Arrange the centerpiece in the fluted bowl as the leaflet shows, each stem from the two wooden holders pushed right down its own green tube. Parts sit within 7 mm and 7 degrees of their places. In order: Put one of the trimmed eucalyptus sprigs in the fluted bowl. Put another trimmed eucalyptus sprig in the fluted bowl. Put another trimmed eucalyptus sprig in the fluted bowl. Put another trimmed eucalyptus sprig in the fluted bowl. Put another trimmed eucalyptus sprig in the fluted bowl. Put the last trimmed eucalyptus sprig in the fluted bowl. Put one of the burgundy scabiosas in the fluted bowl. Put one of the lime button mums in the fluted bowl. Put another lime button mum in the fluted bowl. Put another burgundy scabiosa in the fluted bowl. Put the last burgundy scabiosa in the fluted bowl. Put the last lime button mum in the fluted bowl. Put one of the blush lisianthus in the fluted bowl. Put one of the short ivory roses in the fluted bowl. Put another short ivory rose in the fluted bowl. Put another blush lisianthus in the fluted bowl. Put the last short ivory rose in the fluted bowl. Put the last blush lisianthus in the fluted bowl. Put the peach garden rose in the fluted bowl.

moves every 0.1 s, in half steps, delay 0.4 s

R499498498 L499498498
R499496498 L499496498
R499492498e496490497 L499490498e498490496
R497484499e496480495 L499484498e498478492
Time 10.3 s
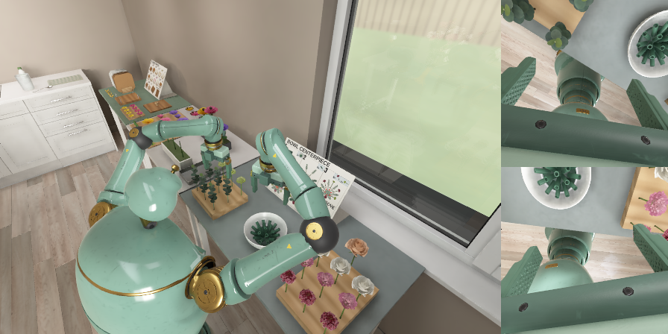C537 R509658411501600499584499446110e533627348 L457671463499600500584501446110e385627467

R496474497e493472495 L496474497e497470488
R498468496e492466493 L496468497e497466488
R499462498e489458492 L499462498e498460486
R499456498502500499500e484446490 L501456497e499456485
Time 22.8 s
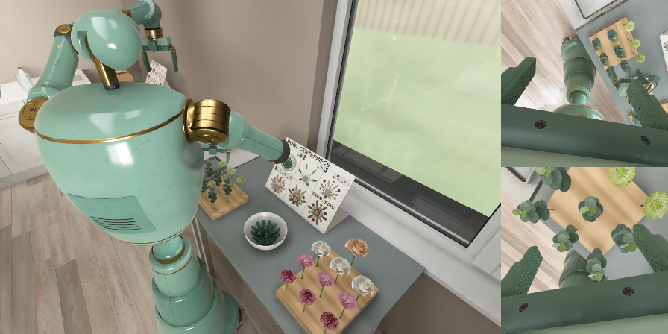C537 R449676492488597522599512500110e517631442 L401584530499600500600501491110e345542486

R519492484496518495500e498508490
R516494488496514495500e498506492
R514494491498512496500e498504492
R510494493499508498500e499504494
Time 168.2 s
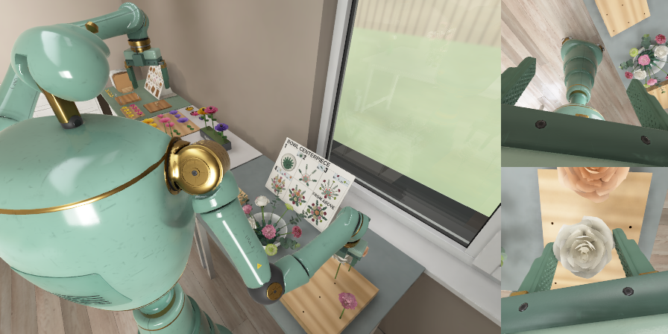C537 R567696375512598514579500438066e501647328 L404584481499600500599501490110e347542438

R429494594507526528500e519504540
R427510593507524530500e506512546
R428524590507524528500e492518548
R430540585506520526500e478526552
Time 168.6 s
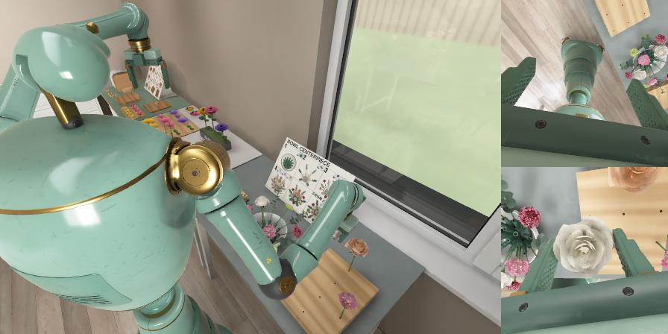C537 R557679390502598518567513427066e508644330 L404584481499600500599501490110e348542438

R433550578506518522500e467532556
R443556562503510512500e460532546
R456558547502504504500e458526538
R469554528e464520526
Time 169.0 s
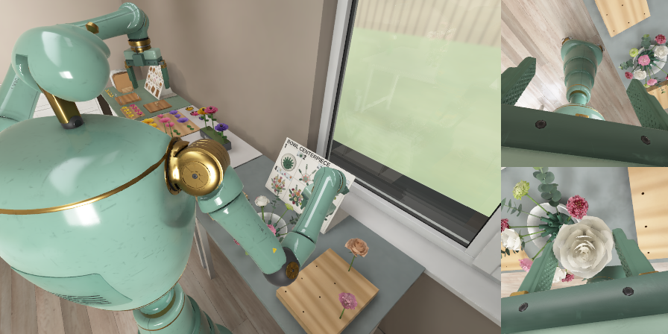C537 R542681409486596524548527417066e509646339 L404584481499600500599501490110e347542438

R480548514e470514516
R489530505
hold
hold
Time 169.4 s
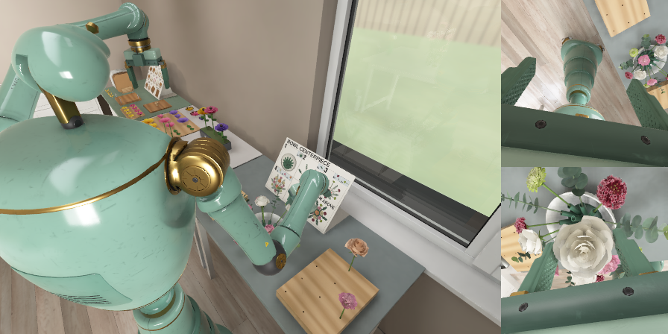C537 R531693423479594527538534414066e502652349 L404584481499600500599501490110e347542438

hold
R498506501
R495516504
R486530509
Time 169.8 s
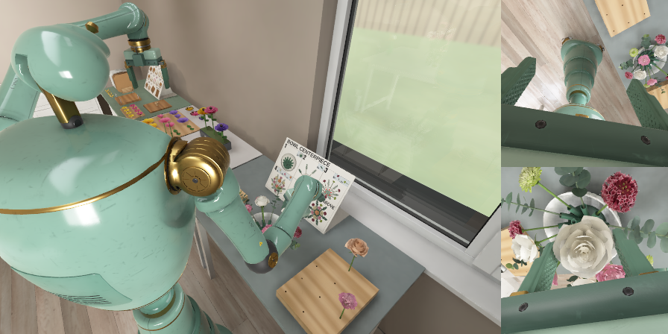C537 R528699425479594528538534414066e498654351 L404584481499600500599501490110e347542438

R480542509
R477546509
R479540508
R487524504
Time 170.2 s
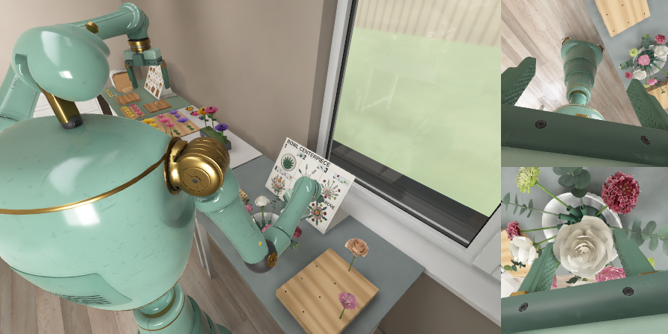C537 R527702426479594527538534414066e497654352 L404584481499600500599501490110e347542438

hold
hold
hold
R498504501498500501527
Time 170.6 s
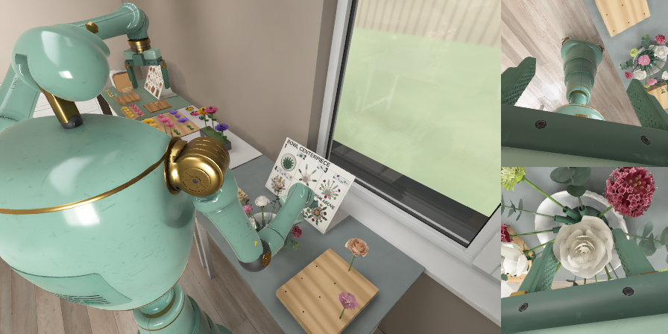C537 R523711428479594527538534414066e494656354 L404584481499600500599501490110e347542438

hold
hold
hold
R497502499
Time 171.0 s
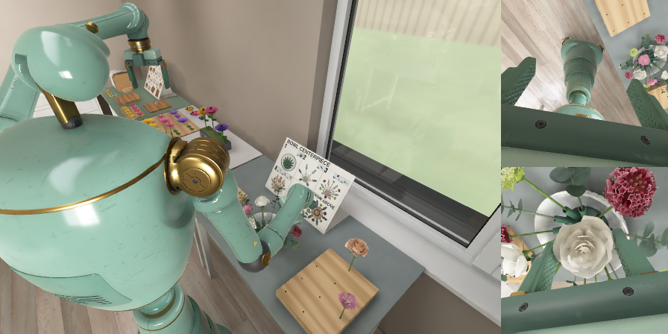C537 R523711428479594528538534414066e493656353 L404584481499600500599501490110e347542438

hold
R501494497
R514476491
R528458480
